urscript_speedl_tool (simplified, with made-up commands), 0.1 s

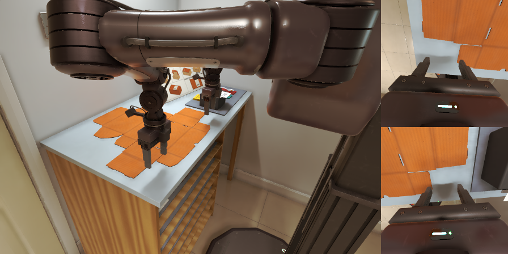R 112 448 931, 2 100 2, 47 -3 88, 65. L -95 448 553, -1 100 -3, 48 3 88, 74. Base. Camera 513, 2 51 86, 100 -4 0

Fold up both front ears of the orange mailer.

right: speedl(in_tool([-0.005, -0.022, 0.108, 0.00, 0.00, -0.02]), a=5)
right: rq_move(183)
left: speedl(in_tool([-0.008, 0.022, 0.106, 0.00, 0.02, 0.00]), a=5)
left: rq_move(159)
set_base([0.000, 0.000, 0.00])
